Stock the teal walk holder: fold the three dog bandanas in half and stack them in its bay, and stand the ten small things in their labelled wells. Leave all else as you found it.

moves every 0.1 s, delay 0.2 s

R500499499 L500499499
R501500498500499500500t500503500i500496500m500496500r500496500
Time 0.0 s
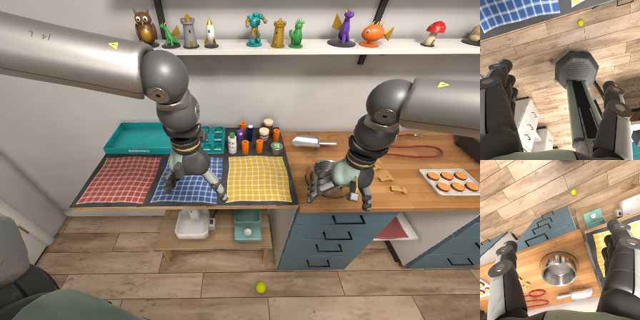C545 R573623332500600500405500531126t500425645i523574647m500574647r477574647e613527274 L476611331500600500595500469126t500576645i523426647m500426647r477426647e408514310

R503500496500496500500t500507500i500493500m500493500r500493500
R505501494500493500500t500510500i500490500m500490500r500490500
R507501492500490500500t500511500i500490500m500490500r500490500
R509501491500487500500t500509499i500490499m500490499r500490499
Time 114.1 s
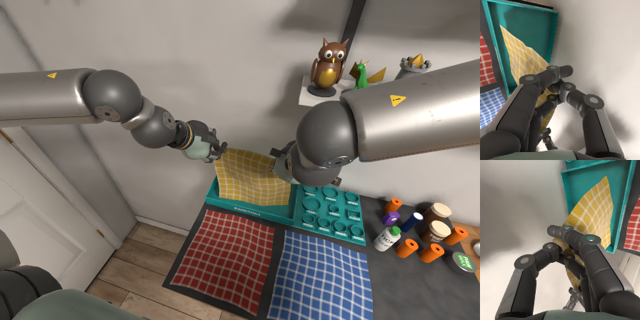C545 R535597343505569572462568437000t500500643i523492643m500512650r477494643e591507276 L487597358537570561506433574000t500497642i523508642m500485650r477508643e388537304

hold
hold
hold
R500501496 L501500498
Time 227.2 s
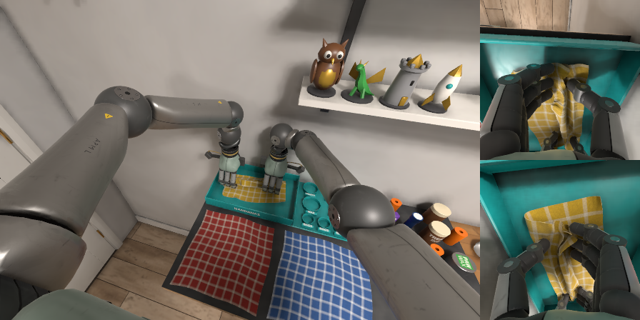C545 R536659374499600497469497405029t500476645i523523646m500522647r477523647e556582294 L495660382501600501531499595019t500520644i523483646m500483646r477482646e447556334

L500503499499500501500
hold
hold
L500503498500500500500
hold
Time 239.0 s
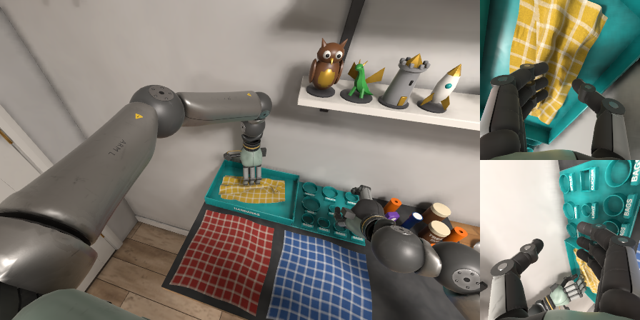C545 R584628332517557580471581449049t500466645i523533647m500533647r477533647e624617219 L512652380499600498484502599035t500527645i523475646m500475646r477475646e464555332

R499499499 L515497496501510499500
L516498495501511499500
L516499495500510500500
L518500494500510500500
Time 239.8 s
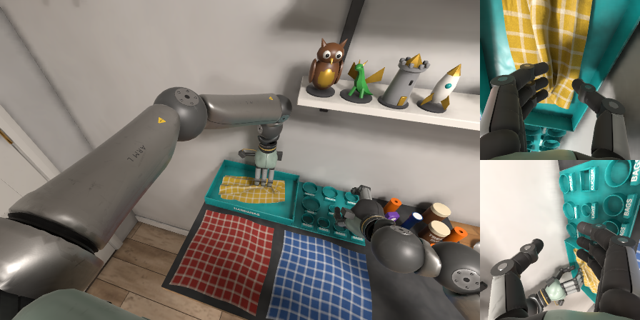C545 R583628332517557580471581449049t500466645i523533647m500533647r477533647e623617219 L527651377500600498514502599035t500527645i523475646m500475646r477475646e476555329

L506500496501504500500
L503499497500502500500
L500499499
hold
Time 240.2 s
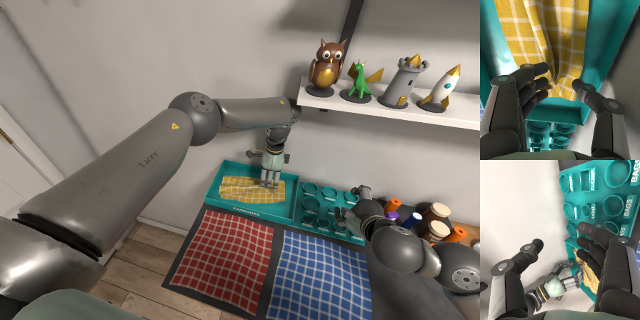C545 R583628332517557580471581449049t500466645i523533647m500533647r477533647e623617219 L532652375499600498523502597035t500527645i523475646m500475646r477475646e482556327

hold
hold
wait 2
L497499498
hold
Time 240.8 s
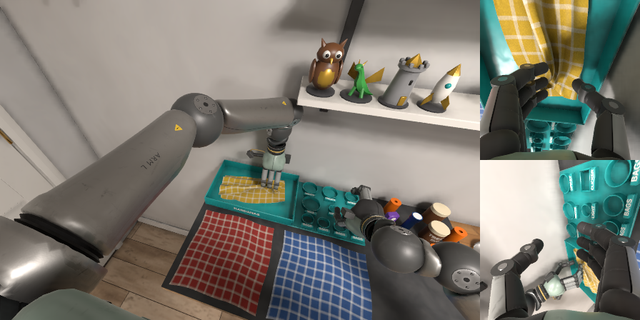C545 R583628332517557580471581449049t500466645i523533647m500533647r477533647e623617219 L533652376499600497524503597035t500527645i523475646m500475646r477475646e483556327

L498499499
hold
hold
Lt500507499i500504500m500504500r500490501
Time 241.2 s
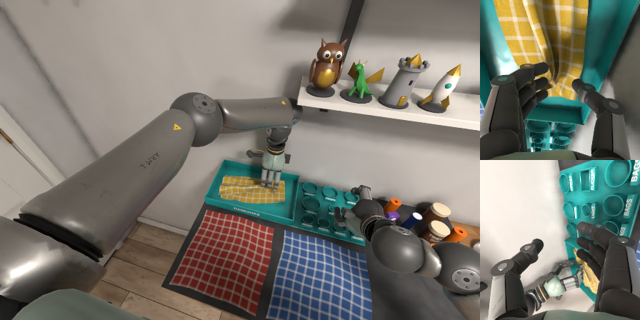C545 R583628332517557580471581449049t500466645i523533647m500533647r477533647e624617219 L532652376500600497524503597035t500527645i523475646m500475646r477475646e483556327

Lt500507499
Lt500506500r500490501
Lr500490500
Lr500490500
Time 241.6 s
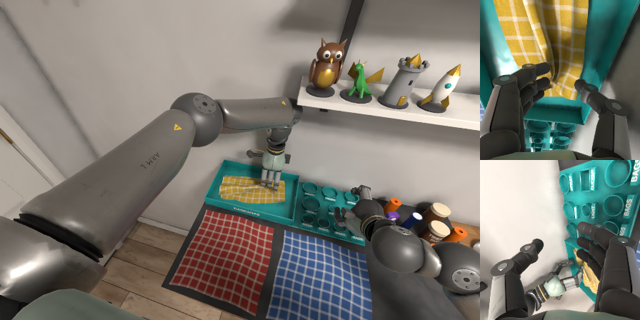C545 R583628332517557580471581449049t500466645i523533647m500533647r477533647e623617219 L532652376499600497524503597036t500532645i523478646m500478646r477467647e483556327

Lt500501500r500490500
Lr500490500
Lr500490499
Lr500490499
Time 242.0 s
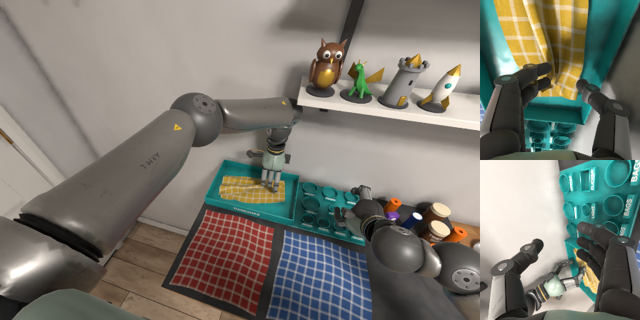C545 R583628332517557580471581449049t500466645i523533647m500533647r477533647e623617219 L532652376499600497524503597037t500534645i523479646m500479646r477456647e483556327

Lr500490499
Lr500491499
Lr500493499
Lr500495499
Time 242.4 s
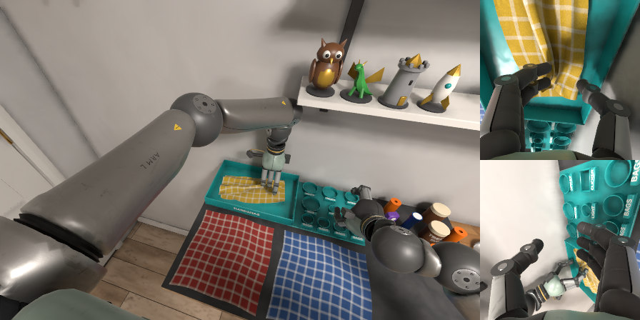C545 R583628332517557580471581449049t500466645i523533647m500533647r477533647e623617219 L532652376499600497524503597038t500534645i523479646m500479646r477446647e483556327

L498500498r500496500
L498502498r500497500
L498503497r500497500
L498504497r500497500
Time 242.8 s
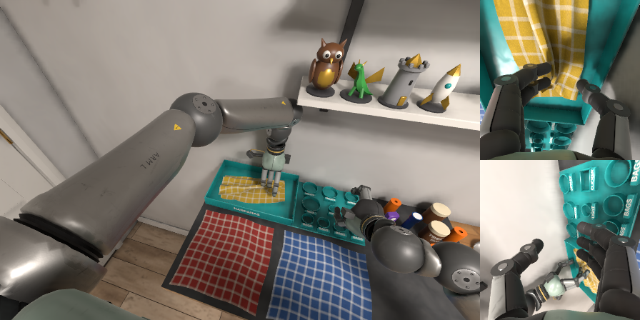C545 R583628332517557580471581449049t500466645i523533647m500533647r477533647e623617219 L532652375499600497524503597038t500534645i523479646m500479646r477439646e483556327

L498505497
L498506498501500500500r500497500
L498506498r500497500
L498506499r500497500
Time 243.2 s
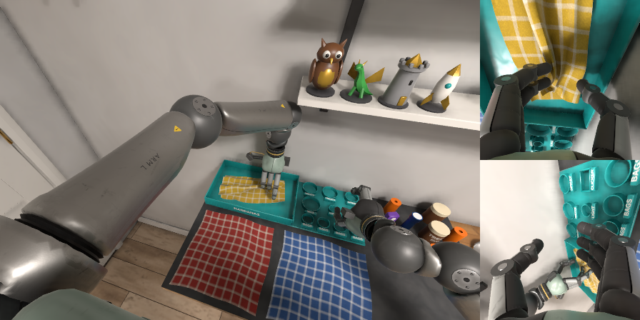C545 R583628332517557580471581449049t500466645i523533647m500533647r477533647e623617219 L532655375499600497524503597038t500534645i523479646m500479646r477435646e482557327

L498506500r500497500
L499505500r500497500
L499503500
L499502500r500497499
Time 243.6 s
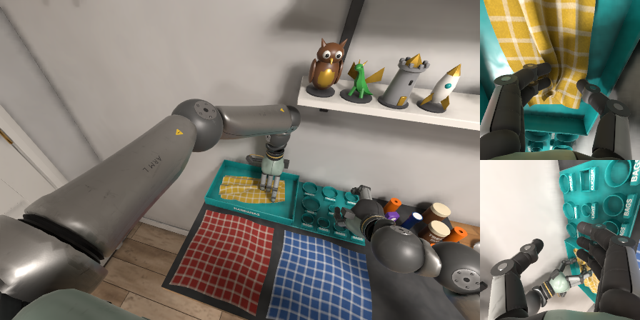C545 R583628332517557580471581449049t500466645i523533647m500533647r477533647e623617219 L532658375499600498524502597038t500534645i523479646m500479646r477431646e483559327

Lr500497499
L498500498500501500500
Lr500498500
L498499499r500498500
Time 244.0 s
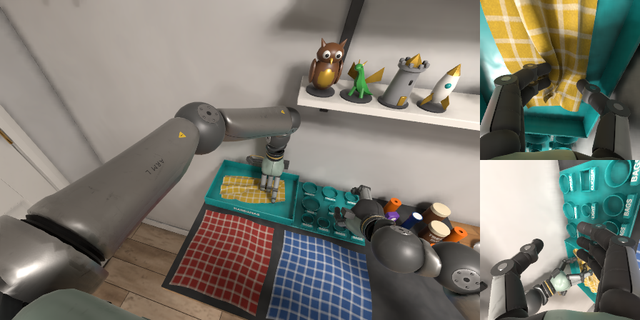C545 R583628332517557580471581449049t500466645i523533647m500533647r477533647e623617219 L532659376499600498524502597038t500534645i523479646m500479646r477428645e484560326

Lr500498500
Lr500497499
L499500498
L499501498r500497499
L498502499
L498502499
